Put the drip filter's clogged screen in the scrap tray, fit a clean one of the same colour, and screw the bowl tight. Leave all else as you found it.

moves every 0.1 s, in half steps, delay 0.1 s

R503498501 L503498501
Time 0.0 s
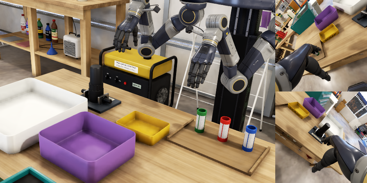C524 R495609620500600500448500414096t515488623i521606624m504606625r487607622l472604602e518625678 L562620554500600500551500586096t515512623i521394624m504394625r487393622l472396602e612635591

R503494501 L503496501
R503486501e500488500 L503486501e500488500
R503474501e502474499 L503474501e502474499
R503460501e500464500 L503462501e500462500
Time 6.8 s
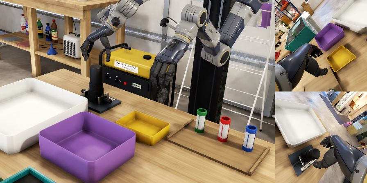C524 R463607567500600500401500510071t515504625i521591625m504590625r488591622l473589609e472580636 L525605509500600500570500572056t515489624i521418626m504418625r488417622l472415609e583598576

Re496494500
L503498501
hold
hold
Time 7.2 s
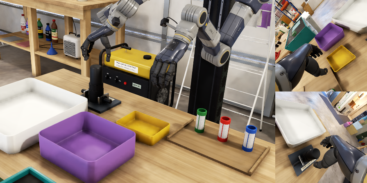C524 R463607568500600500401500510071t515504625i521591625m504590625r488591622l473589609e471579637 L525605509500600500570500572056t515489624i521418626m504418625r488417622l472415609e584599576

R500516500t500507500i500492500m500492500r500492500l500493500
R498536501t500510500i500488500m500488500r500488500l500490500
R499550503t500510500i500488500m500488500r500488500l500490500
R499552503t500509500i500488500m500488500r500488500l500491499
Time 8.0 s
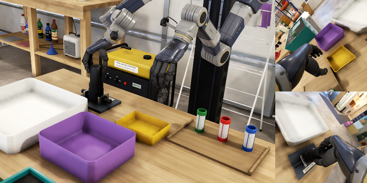C524 R462620568499600500401499510044t515515625i521575626m504574626r488570622l473571609e474584640 L525604509500600500570500572056t515489624i521418626m504418625r488417622l472415609e583598576

Rt503531491i499480496m500489497
Rt504535489i499479495m501488497
Rt504536488i499477494m501485496r500498500l500498500
Ri499476494r500497500l500497500
hold
R502502499500492500500
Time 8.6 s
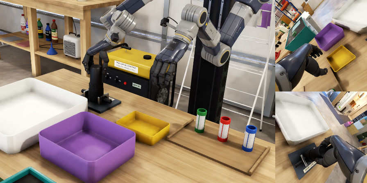C524 R463621568499600500401499510041t514519624i521575625m504574625r488567622l473569609e474584640 L526605509500600500570500572056t515489624i521418626m504418625r488417622l472415609e583598576

R503502501500482500500
R503502501499472498500
R504502498499462498500
R504500498500454500500e490488543
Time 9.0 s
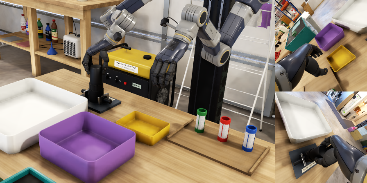C524 R462621568500600500400500495040t519519624i520575625m503573625r488566622l473568609e474584644 L525604509500600500570500572056t515489624i521418626m504418625r488417622l472415609e583598576

R505500497500446500500
R505502496499438498500t494535489m502489497
R507500497499438498500e490480558
R507500497500460500500t492536488i501476494
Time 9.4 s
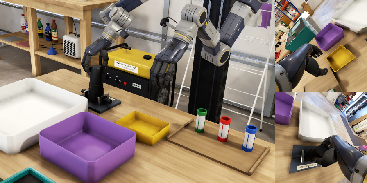C524 R462621568500600500412500452040t520519624i520576625m503573625r488566622l473568609e471580658 L525604509500600500570500572056t515489624i521418626m504418625r488417622l472415609e583598576

R506502499500484500500
hold
Rt502535489i499477494m501485496
R503502501500496500500
